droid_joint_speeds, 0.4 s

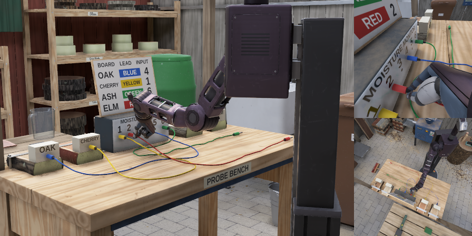R joints 26 12 28 73 -30 -71 113, 518 -489 61, 63 -17 -76, -54 -80 -26, 0, tips 9 34 104, 14 44 106, 5 38 53, -8 35 47, -18 35 43. Torso joints 821. Base. Camera -19 1269 478, 21 -96 -19, -98 -21 0

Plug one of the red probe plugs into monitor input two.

[-0.03, -0.01, 0.01, 0.10, 0.01, -0.06, -0.04, 0.80, -0.007, -0.097, 0.030, -0.018, 0.105, 0.035, 0.000, 0.000, 0.019, 0.000, -0.003, 0.020, 0.000, -0.005, 0.010, 0.000, 0.000, 0.000, 0.000]
